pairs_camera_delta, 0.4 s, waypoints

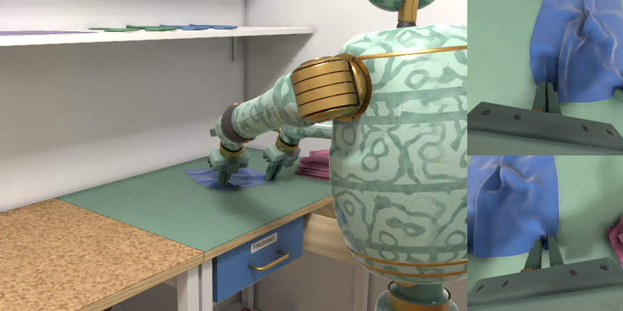R 117 66 1783, -32 75 58, 76 -16 63, 14. L -33 81 1695, -19 74 65, 92 -10 39, 2. Base. Camera 1312, 0 -97 -24

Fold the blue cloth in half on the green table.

R: position x=+1 y=+4 z=+1 rotation rx=+0.0 ry=+0.0 rz=-0.1 grip=-6 | L: position x=+0 y=+0 z=+1 grip=+2 | base forward=+0 left=+0 turn_left=+0.0
